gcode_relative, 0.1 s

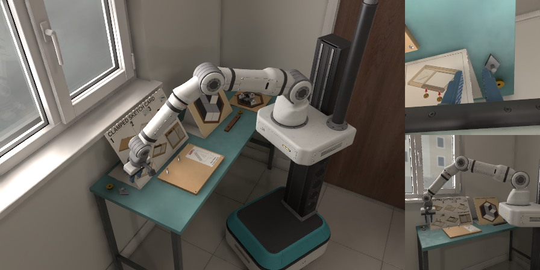R 737 -195 90, 9 -29 -95, 95 32 -1, 30. Base. Camera 1081 919 1231, -41 -66 -63, -85 53 -1

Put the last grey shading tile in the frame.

G91 G1 X14.0 Y-6.6 Z-2.2 A-0.8 B-0.3 C-1.2 S29.6
